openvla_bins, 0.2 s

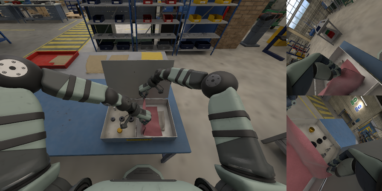R 3 7 672, 0 65 76, -100 2 -1, 0, tips 13 30 106, 19 40 105, 6 42 105, -8 36 47. L 10 156 544, 0 65 76, -100 2 -2, 0, tips 12 -34 105, 19 -38 104, 3 -42 106, -8 -36 47. Base. Head 0 49. Camera 685, 0 -66 -75

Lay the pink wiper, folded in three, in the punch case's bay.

120 141 143 128 128 128 2 128 128 128 128 128 128 128 128 128 128 128 128 121 142 143 128 128 128 0 128 128 128 128 128 128 128 128 128 128 128 128 128 128 128 128 128
